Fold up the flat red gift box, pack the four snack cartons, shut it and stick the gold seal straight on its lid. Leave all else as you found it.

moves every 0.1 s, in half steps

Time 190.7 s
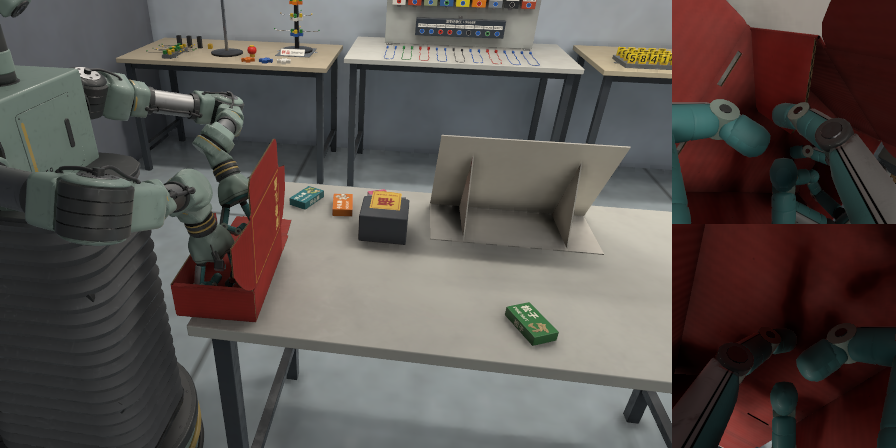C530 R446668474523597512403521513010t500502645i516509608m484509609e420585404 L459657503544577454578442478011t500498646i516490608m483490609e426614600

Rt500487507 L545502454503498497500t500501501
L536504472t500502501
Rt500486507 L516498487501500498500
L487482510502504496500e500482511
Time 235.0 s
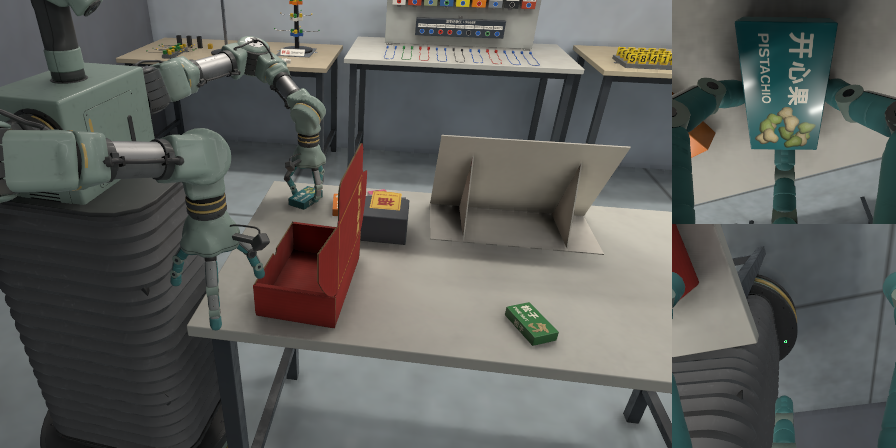C530 R454633422500600500423500437142t500418646i571541647m429541647e403556377 L485667581500600500400500504059t500539646i532481646m468483646e442582631

hold
hold
L497460501
L498422499
L500388496
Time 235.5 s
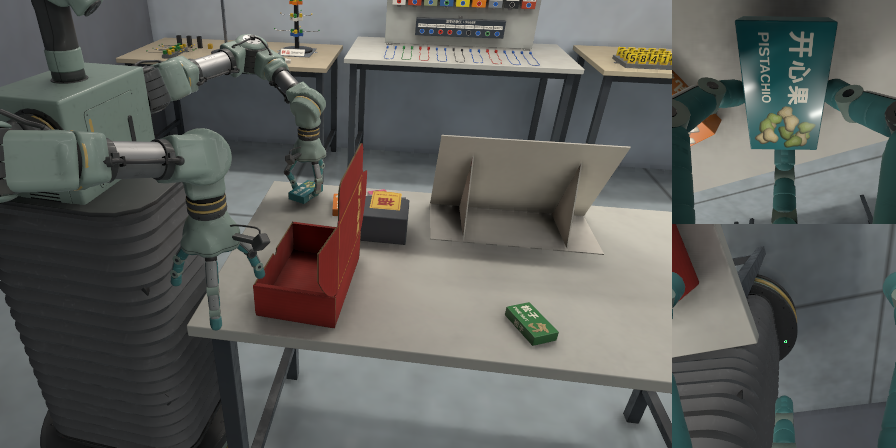C530 R454633422500600500423500437142t500418646i571541647m429541647e403556377 L485660581500600500400500504059t500539646i532481646m469483646e441581632

L498384488
L499400461500498500500
L501424431500494500500i491508497m508504498
L502456401500492500500
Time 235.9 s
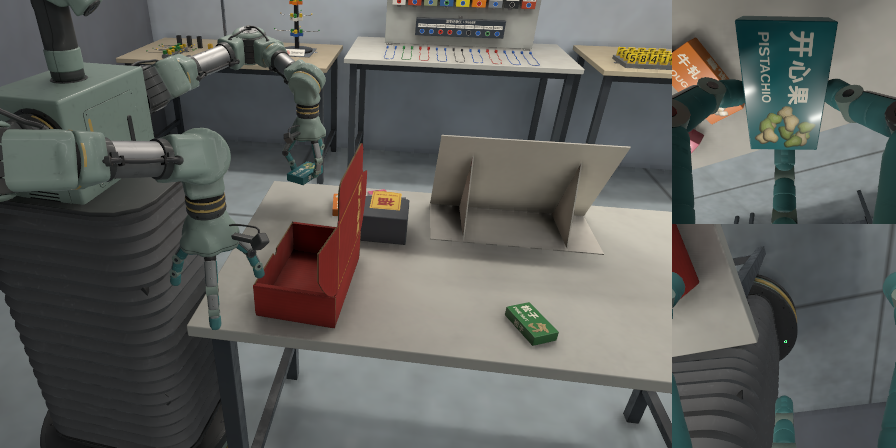C530 R454633422500600500423500437142t500418646i571541647m429541647e403556377 L486645574500600500400500502059t500539646i532481646m469483646e441575630

L504478387500490500500
L503492378500490500500
L503494378500490500500
L503494378500490500500
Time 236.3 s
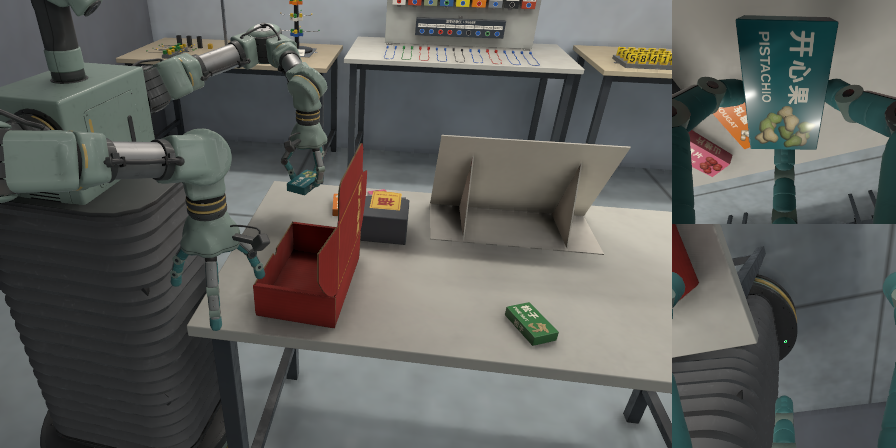C530 R454633422500600500423499437142t500418646i571541647m429541647e403556377 L487643554500600500400500496059t500539646i533482646m469483646e454571618

L503494378500490500500
L503496378498490499500i491509497
L503496378498490499500
L502496380498490499500e555494393
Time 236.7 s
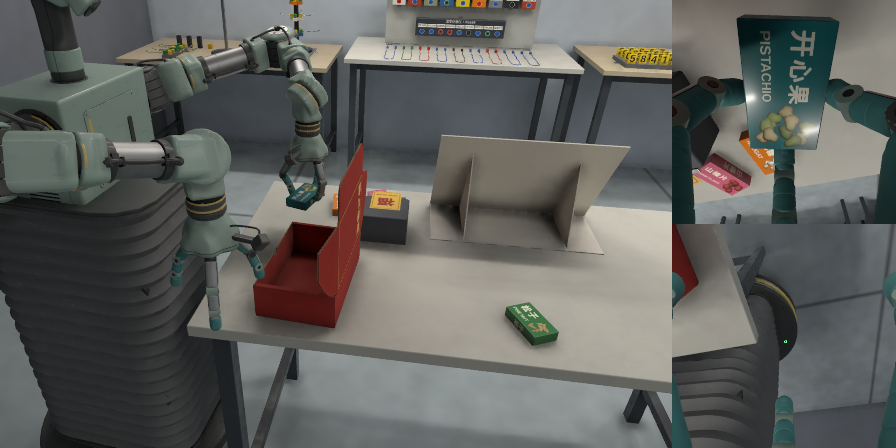C530 R454633422500600500423500437142t500418646i571541647m429541647e403556377 L487643534500600500400500490059t500539646i533482646m469483646e465570602

L502494380500490500500
L502496380500490500500
L503496378498490499500
L505496379498490499500
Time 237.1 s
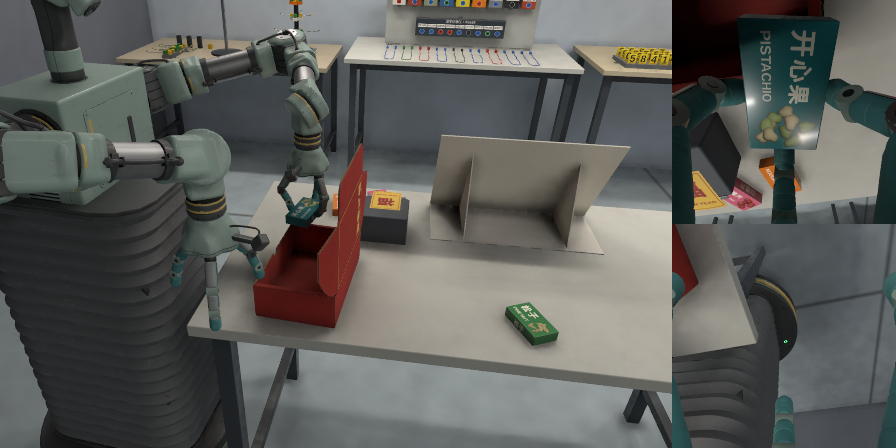C530 R454633422500600500423500437142t500418646i571541647m429541647e403556377 L488643513500600501401500484059t500539646i533482646m469483646e473569583

L504494380498490499500
L504494380498490499500
L504494380498490499500
L504496380498490499500m506504499
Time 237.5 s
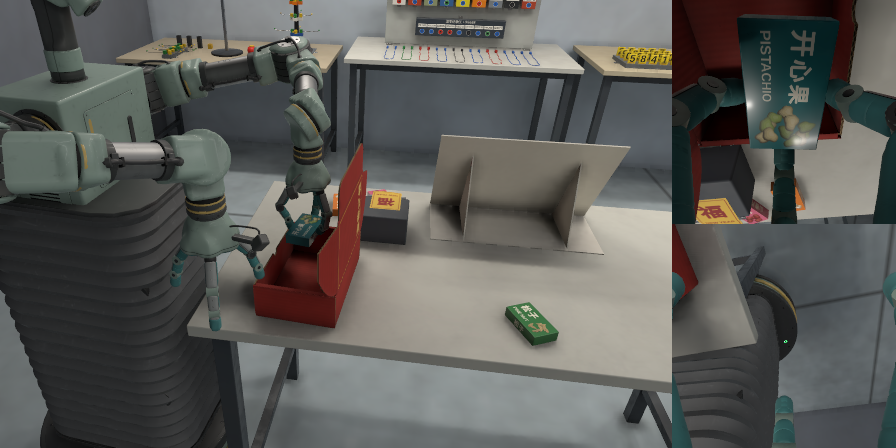C530 R454633422500600500423500437142t500418646i571541647m429541647e403556377 L489642492500600500402500478059t500539646i533482646m469483646e477569563

L503496382500490500500
L503502384500490500500
L501510392498490499500
L501534420
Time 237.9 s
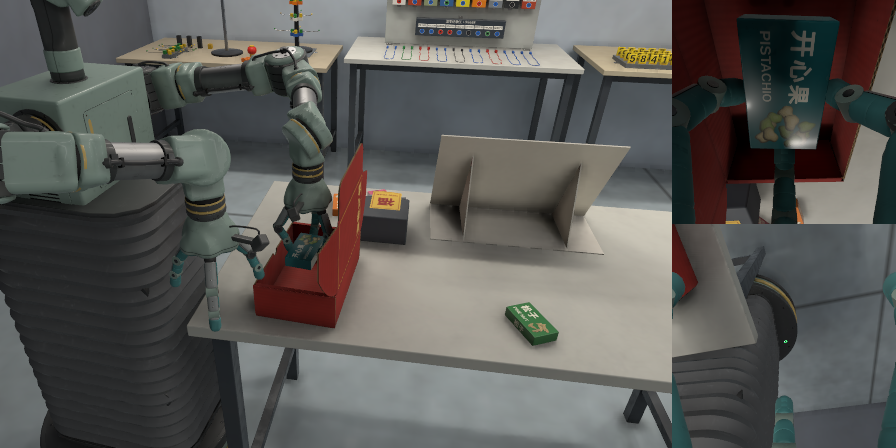C530 R454633421500600500423500437142t500418646i571541647m429541647e403556377 L490643475499600501404500473059t500539646i533482646m469483646e476571543

L500558452498496499500
L499576482
L500582496
L499578502
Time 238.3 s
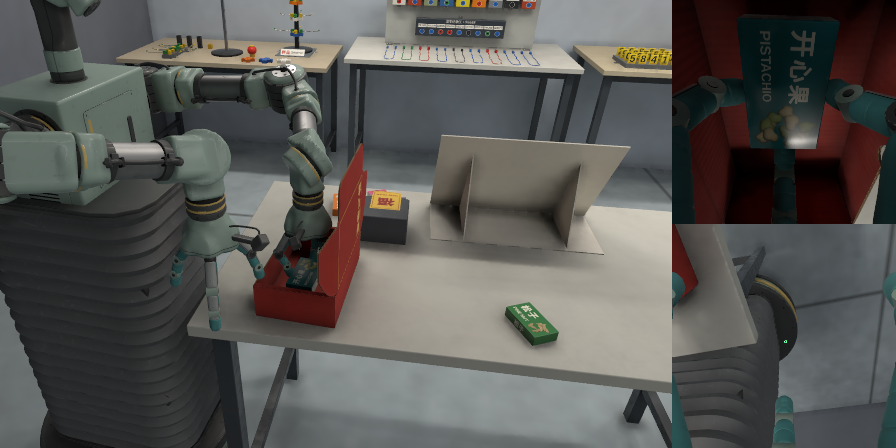C530 R454633422500600500423500437142t500418646i571541647m429541647e403555377 L490656468499600500404499471059t500539646i533482646m469483646e476579536

L499574502
L497558503
L497540501
hold
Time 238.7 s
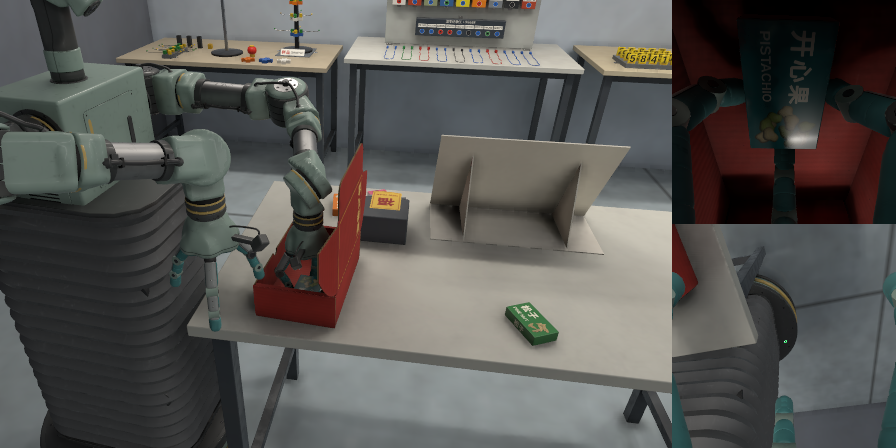C530 R454633421500600500423500437142t500418646i571541647m429541647e403556377 L490666468500600500404500471059t500539646i533482646m469483646e476586535

hold
hold
L498498504t500490498i490509497m505504499
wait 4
L498496506
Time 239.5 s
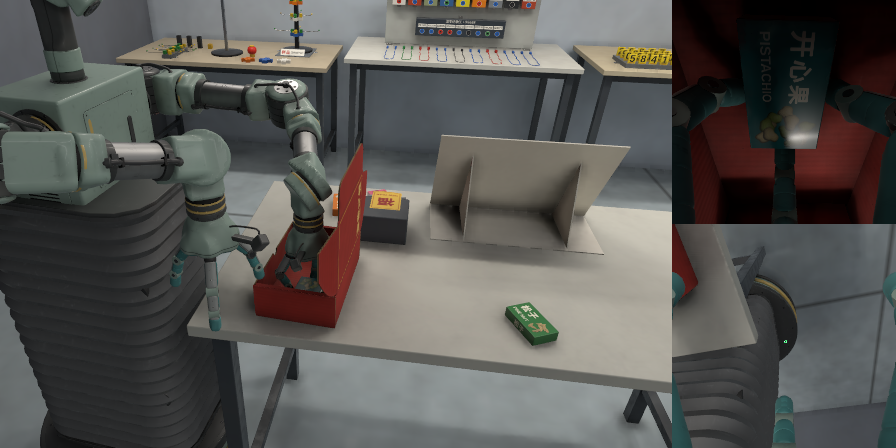C530 R454633422500600500423500437142t500418646i571541647m429541647e403556377 L490667468500600500404500471059t500539646i533482646m469483646e476587535

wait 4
Lt500495499i495505498m502502499
Lt500499500i499500500m501500500
Lt500502500i501499500m499499500
Lt500503500i502499500m498499500
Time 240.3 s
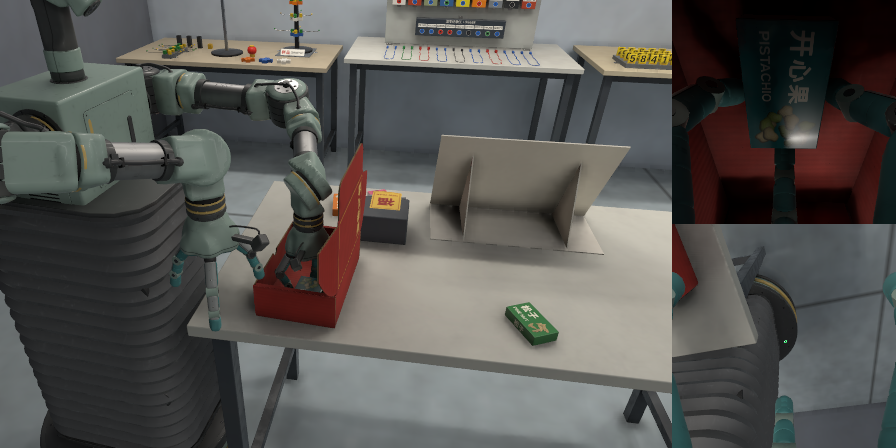C530 R454633422500600500423500437142t500418646i571541647m429541647e403556377 L490666469500600500404500471061t500540646i534481646m468482647e476587535

Lt500504500i503499500m496498500
Lt500508500i508496500m491495500
Lt500515500i514492500m485491500
Li514491500m485491500
